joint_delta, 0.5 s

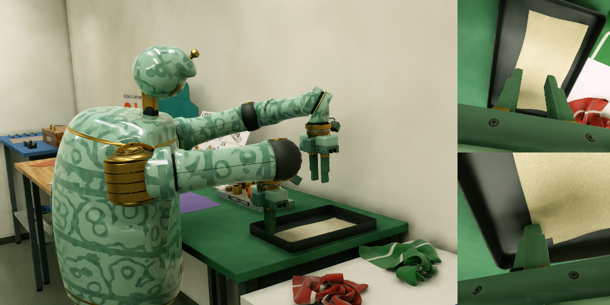R joints 104 -8 -99 89 -118 97 36, 395 118 867, 0 0 -100, 53 -85 0, 0. L joints 110 35 -84 92 139 -124 -47, 543 170 997, 1 0 -100, 53 -85 1, 31. Torso joints 236. Base. Camera 296 -1278 1336, 0 98 -17, 100 -1 -5

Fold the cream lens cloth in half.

R501516498510501498495500 B500500500
